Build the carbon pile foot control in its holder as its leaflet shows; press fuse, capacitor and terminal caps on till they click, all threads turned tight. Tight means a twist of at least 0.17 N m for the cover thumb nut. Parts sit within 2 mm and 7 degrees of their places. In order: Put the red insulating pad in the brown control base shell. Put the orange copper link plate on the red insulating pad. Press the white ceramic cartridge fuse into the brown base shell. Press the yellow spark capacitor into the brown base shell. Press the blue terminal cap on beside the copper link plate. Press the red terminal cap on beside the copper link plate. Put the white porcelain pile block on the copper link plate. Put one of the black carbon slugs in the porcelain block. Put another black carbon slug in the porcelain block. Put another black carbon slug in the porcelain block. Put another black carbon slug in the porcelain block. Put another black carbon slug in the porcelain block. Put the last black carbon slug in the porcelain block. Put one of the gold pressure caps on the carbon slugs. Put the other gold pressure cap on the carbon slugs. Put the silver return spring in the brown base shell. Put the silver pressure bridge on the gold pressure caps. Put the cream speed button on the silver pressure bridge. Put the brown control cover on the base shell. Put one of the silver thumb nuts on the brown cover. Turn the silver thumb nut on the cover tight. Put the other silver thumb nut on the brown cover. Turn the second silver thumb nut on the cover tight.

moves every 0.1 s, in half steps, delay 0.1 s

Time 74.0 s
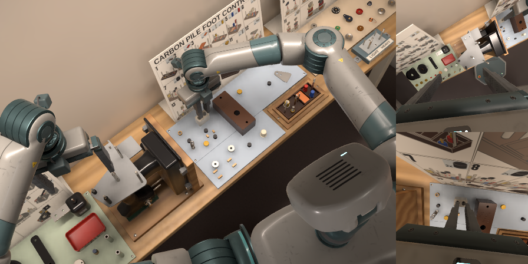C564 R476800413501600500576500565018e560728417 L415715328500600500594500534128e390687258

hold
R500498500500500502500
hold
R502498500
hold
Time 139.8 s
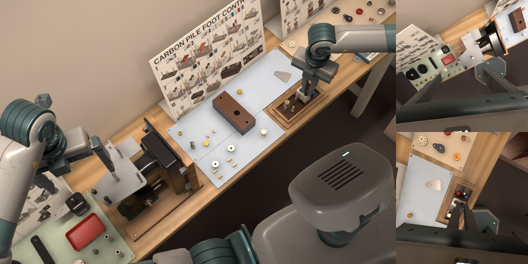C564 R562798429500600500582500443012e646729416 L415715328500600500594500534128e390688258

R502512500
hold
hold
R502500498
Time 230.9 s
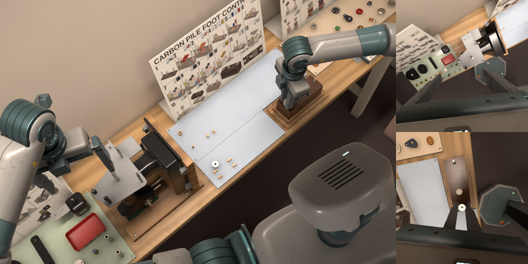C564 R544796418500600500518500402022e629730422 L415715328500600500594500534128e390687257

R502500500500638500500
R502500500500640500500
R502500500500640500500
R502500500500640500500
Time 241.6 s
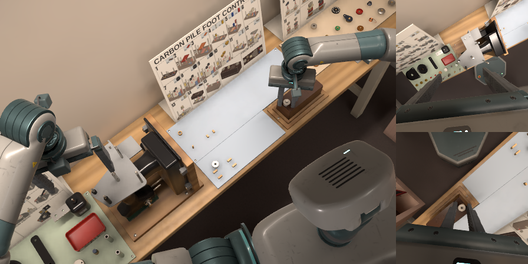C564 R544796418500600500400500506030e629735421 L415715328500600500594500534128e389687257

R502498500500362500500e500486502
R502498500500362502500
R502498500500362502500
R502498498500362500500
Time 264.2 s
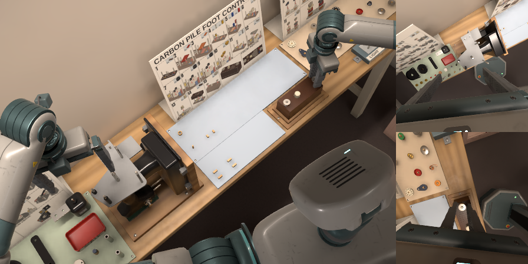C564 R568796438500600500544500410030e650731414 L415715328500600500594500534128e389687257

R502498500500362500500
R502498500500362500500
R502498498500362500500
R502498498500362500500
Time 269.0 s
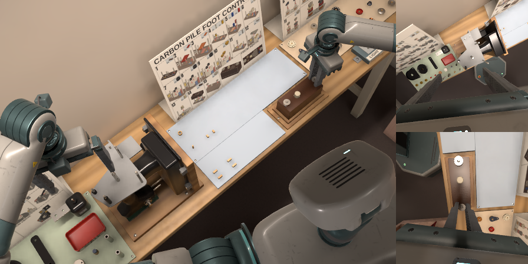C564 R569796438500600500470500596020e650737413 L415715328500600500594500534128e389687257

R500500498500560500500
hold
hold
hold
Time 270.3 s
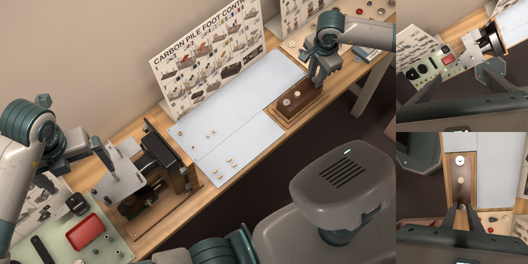C564 R569796438500600500437500577030e650736413 L415715328500600500594500534128e389687257

R500498498500362500500
R500498500500362502500e498488502
R500498500500362502500
R502498500500362502500
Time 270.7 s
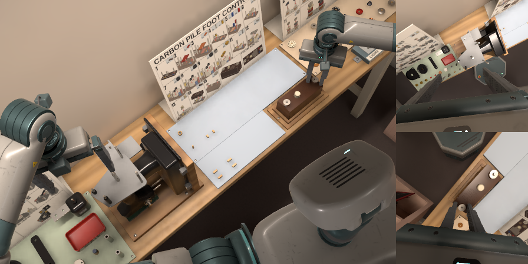C564 R568796438500600500401500511030e650734414 L415715328500600500594500534128e389687257

R504498498500360500500
R502498498500360500500
R502498498500360500500
R500498500500362500500
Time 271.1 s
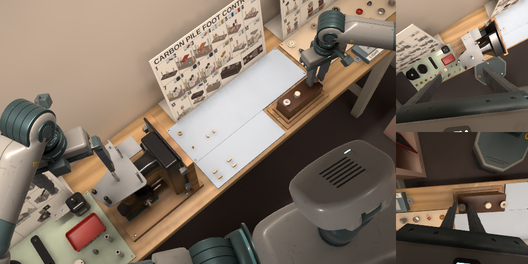C564 R569796438500600500421500438030e650734414 L415715328500600500594500534128e389687257

R502498500500362500500e498490502
R502498500500362500500
R502498498500362500500
R502500498500362500500
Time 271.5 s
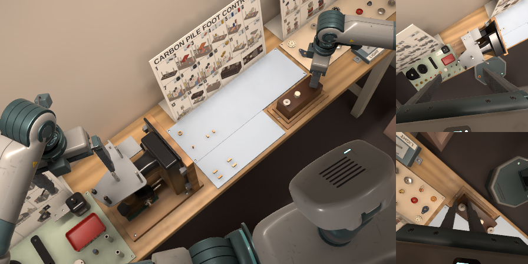C564 R569796438500600500478500403030e650732414 L415715328500600500594500534128e389687257

R502500498500362500500
R502498498498362500500
R502498498498360500500
R502498500500360500500e498490502
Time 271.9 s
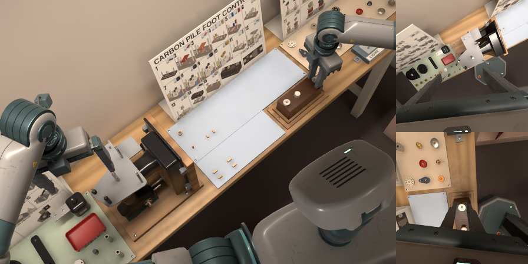C564 R569796438500600500560500420030e650732414 L415715328500600500594500534128e389687257

R502498500500360502500
R502498498500362500500
R500498498500362500500
R500498498500362500500
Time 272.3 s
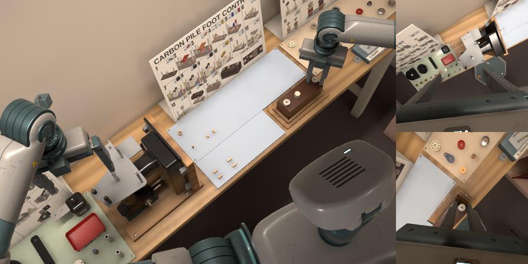C564 R569796438500600500599500486030e650730414 L415715328500600500594500534128e389687257

R502498500500362500500
R502498500500362500500e498492502
R502500498500364500500
R502500498500382500500
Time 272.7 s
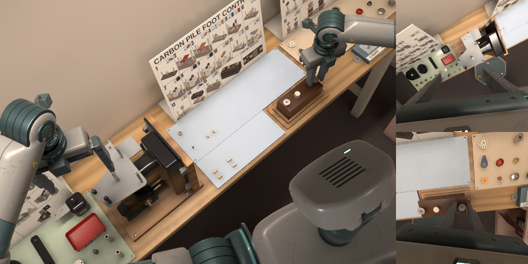C564 R569796438500600500581500559030e650730414 L415715328500600500594500534128e389687257

R502498498500408500500
R502498500500442500500
R502498500500470500500
hold
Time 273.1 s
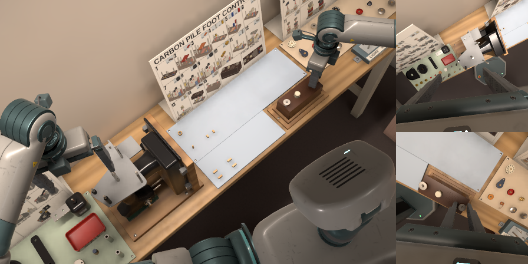C564 R569796438500600500546500589030e650729414 L415715328500600500594500534128e389687257

hold
hold
hold
R502498498500522500469
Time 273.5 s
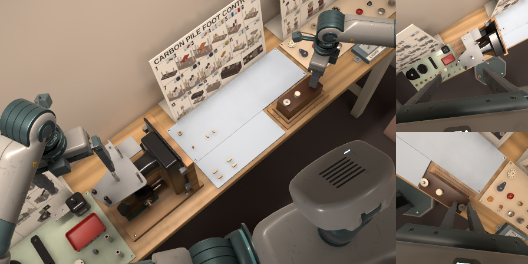C564 R569796438500600500541500591030e650729414 L415715328500600500594500534128e389687257

R502498498500546500500
R502498498500580500500
R502498498500608500500e500502500
R502498498500626500500
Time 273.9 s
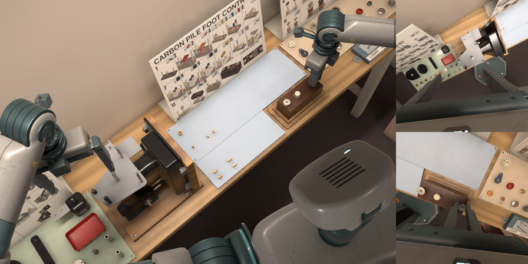C564 R569796438500600500565500576021e650730414 L415715328500600500594500534128e389687257

R502498498500634500500
R502498498500638500500
R502498498500638500500
R502498498500640500500e494500502
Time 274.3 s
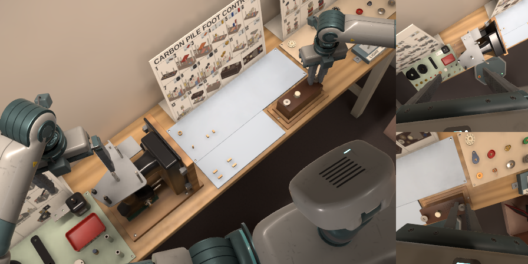C564 R569796438500600500600500502021e650731414 L415715328500600500594500534128e389687257

R502500498500638500500
R502500498500638500500
R502500498500638500500
R502500498500640498500
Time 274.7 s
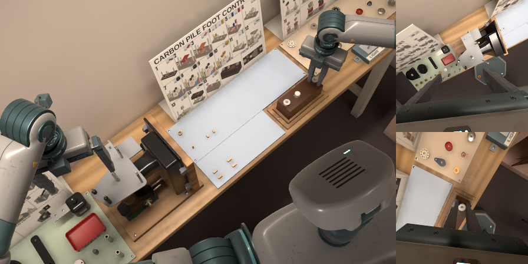C564 R569796438500600500579500439021e650731414 L415715328500600500594500534128e389687257

R502500498500640498500
R502500498500640500500
R502500498500638500500
R502500498500638500500e498504500
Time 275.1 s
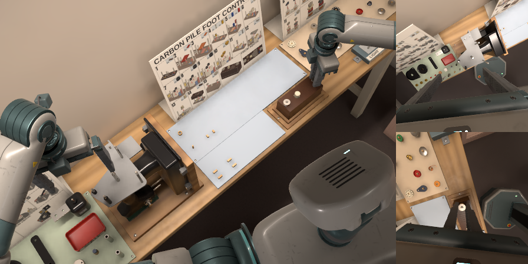C564 R569796438500600500504500400021e650733414 L415715328500600500594500534128e389687257

R502500498500638500500
R502500498500638500500
R502500498500638500500
R502500498500640500500
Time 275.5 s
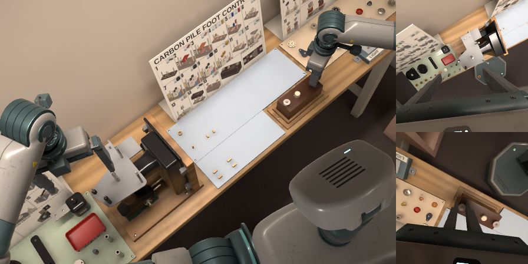C564 R569796438500600500433500426021e650733414 L415715328500600500594500534128e389687257

R502500498500640500500e494502502
R502500498500638500500
R502500498500638500500
R502500498500638500500
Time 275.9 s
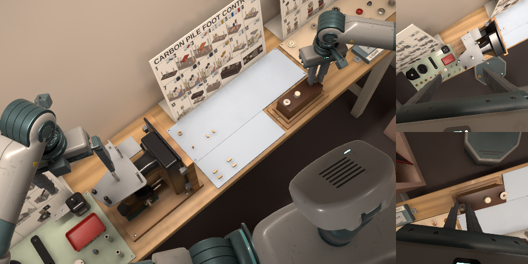C564 R569796438500600500400500494021e650734413 L415715328500600500594500534128e389687257

R502500498500640500500
R502500498500640500500
R502500498500638500500
R502500498500638500500
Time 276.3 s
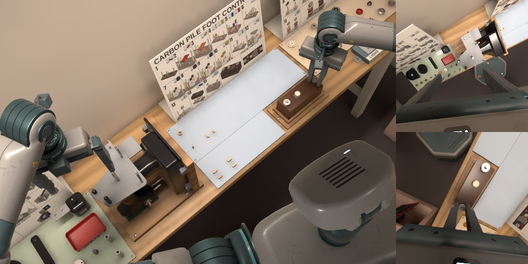C564 R569796438500600500425500566021e650736413 L415715328500600500594500534128e389687257

R502500498500634500500e496506500
R502500498500618500500
R502500498500594500500
R502500498500560500500
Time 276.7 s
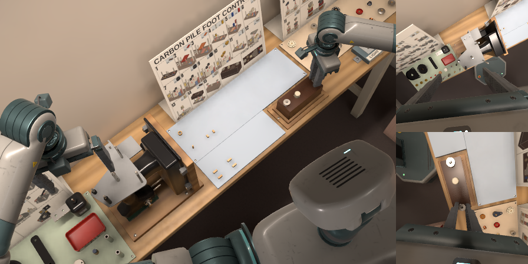C564 R569796438500600500483500598021e650737413 L415715328500600500594500534128e389687257

hold
hold
hold
hold
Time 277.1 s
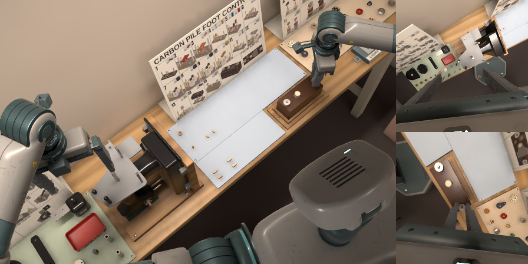C564 R569796438500600500496500600021e650737413 L415715328500600500594500534128e389687257

hold
R502500498500478500510
R502500498500454500508
R500498500500418500500
R500496500500392500500
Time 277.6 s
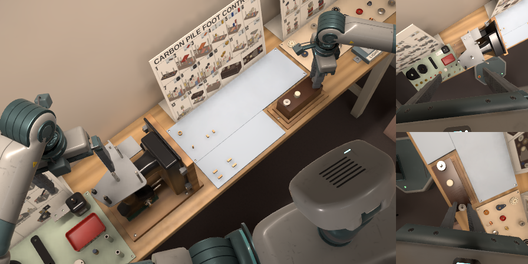C564 R569796437500600500481500598029e650737413 L415715328500600500594500534128e389687257

R500496500500374500500
R502498500500366500500e500490502
R502498498500362500500
R502500498500362500500
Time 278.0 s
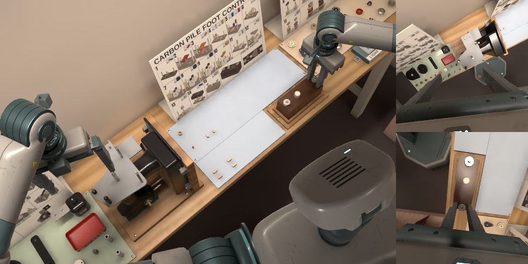C564 R569796438500600500423500564029e650736413 L415715328500600500594500534128e389687257

R502498498500362502500
R502498500500362502500
R502498500500362502500e498488502
R502498500500362500500
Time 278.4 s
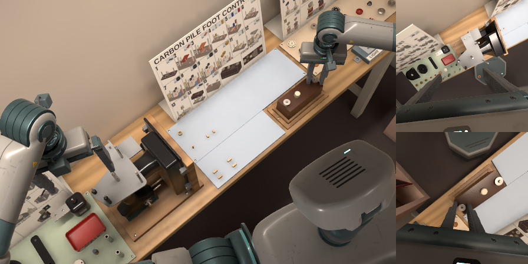C564 R569796438500600500400500492029e650735413 L415715328500600500594500534128e389687257

R502498498500362500500
R502498498500362500500
R500498498500360500500
R500498500500360500500
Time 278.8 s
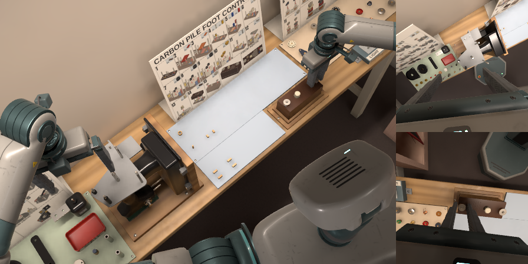C564 R569796438500600500434500424029e650733414 L415715328500600500594500534128e389687257

R500498500500362502500
R502500500500362502500e502490500
R502500498500362500500
R502498498500362500500
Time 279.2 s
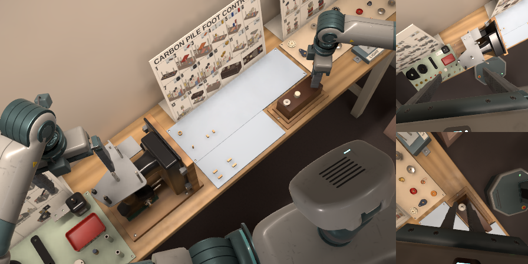C564 R569796438500600500506500400029e650732414 L415715328500600500594500534128e389687257

R502498498500362500500
R502498498500362500500
R502498498500362500500
R502498498500360500500
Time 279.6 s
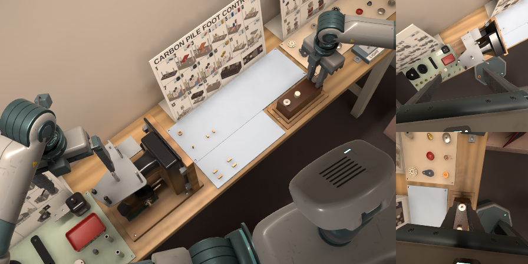C564 R569796438500600500567500426029e650731414 L415715328500600500594500534128e389687257

R502498500500360500500e500488502
R502498500500362500500
R502498500500362500500
R502500498500362500500
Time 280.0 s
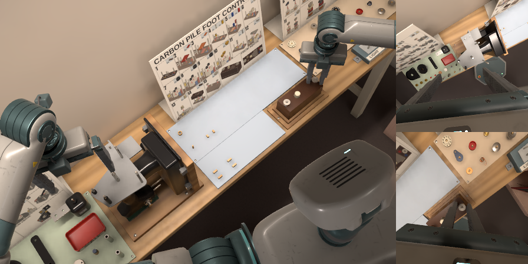C564 R569796438500600500600500505029e650730414 L415715328500600500594500534128e389687257

R502498498500362500500
R502498498500366500500
R502498500500382500500
R502498500500406500500
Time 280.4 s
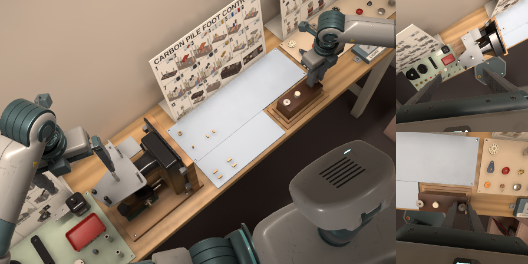C564 R569796438500600500569500572029e650730414 L415715328500600500594500534128e389687257

R502498500500440500500
hold
hold
hold
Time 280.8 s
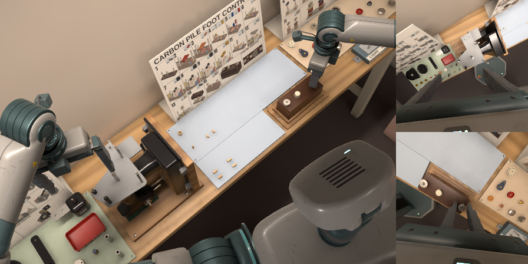C564 R569796438500600500542500591029e650729414 L415715328500600500594500534128e389687257

hold
hold
R500498498500522500470
R500498498500548500500
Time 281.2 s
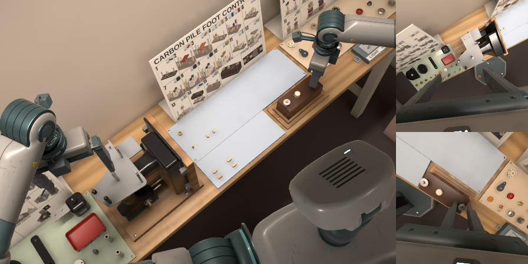C564 R569796438500600500541500591027e650729414 L415715328500600500594500534128e389687257

R500498498500582500500e496498502
R502498498500608500500
R502500498500626500500
R502500498500634500500
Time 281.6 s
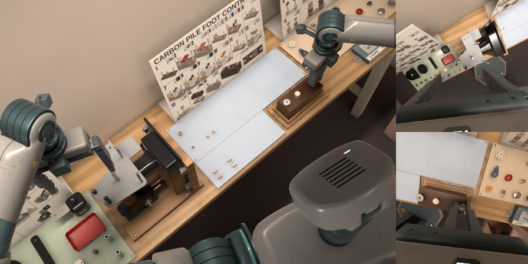C564 R569796438500600500583500556022e650730414 L415715328500600500594500534128e389687257

R502500498500638500500
R502500498500638500500
R502500498500638500500e498504500
R502500498500638500500
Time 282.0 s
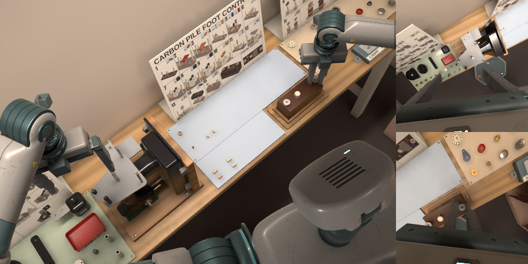C564 R569796438500600500598500482022e650731414 L415715328500600500594500534128e389687257

R502500498500638498500
R502500498500638498500
R502500498500638500500
R502500498500640500500e498506500
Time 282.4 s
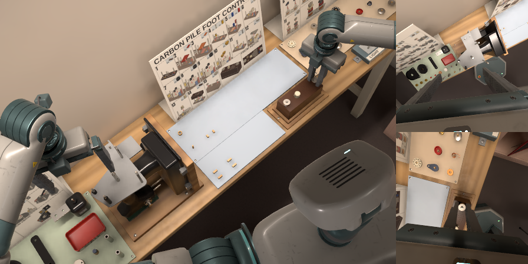C564 R569796438500600500566500425022e650731414 L415715328500600500594500534128e389687257

R502500498500640500500
R502500498500640500500
R502500498500638500500
R502500498500638500500
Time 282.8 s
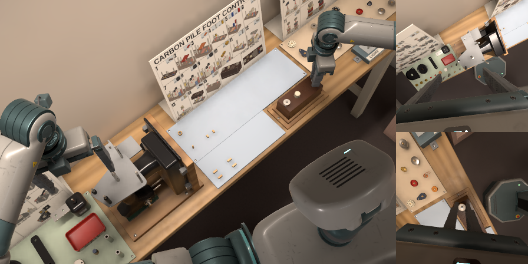C564 R569796438500600500494500400022e650732414 L415715328500600500594500534128e389687257

R502500498500638500500e494502502
R502500498500638500500
R502500498500638500500
R502500498500640500500
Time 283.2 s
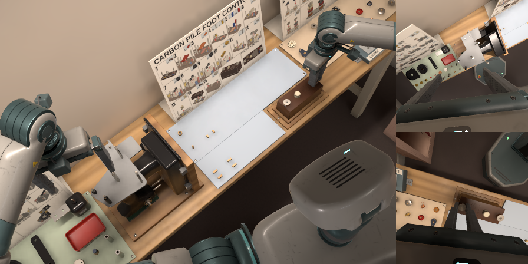C564 R569796438500600500426500433022e650733414 L415715328500600500594500534128e389687257

R502500498500640500500
R502500498500640500500
R502500498500638500500
R502500498500638500500e496508500
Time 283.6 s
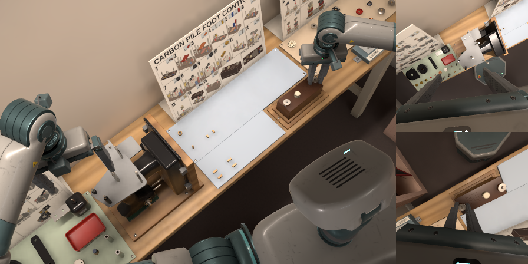C564 R569796438500600500400500505022e650735413 L415715328500600500594500534128e389687257

R502500498500638500500
R502500498500638500500
R502500498500638500500
R502500498500636500500e498506500
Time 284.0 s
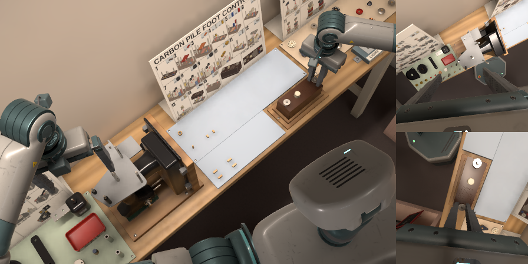C564 R569796438500600500432500573022e650736413 L415715328500600500594500534128e389687257

R502500498500618500500
R502500498500594500500
R502500498500560500500
hold
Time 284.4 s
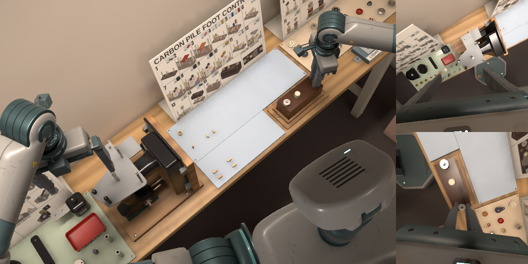C564 R569796438500600500488500599022e650737413 L415715328500600500594500534128e389687257

hold
hold
hold
hold
R502500498500478500510
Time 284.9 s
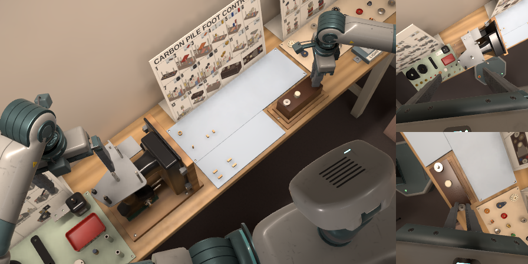C564 R569796438500600500496500600022e650737413 L415715328500600500594500534128e389687257

R502500498500454500508
R500500500500418500500
R500498500500392500500
R500496500500374500500
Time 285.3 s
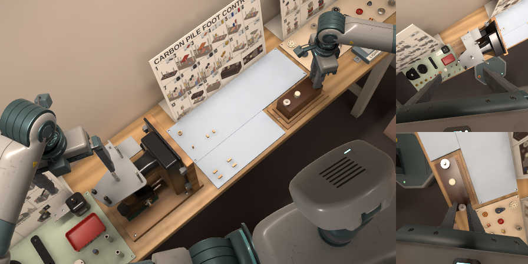C564 R569797438500600500468500595030e650737413 L415715328500600500594500534128e389687257

R502498500500366500500e500488502
R502498498500362500500
R502498498500362500500
R502498498500362502500
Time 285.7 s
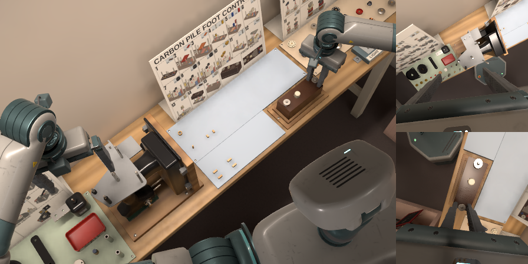C564 R569796438501600500412501548030e650735413 L415715328500600500594500534128e389687257

R502498500500362502500
R502498500500362502500
R502498498500362500500e500490502
R502498498500362500500
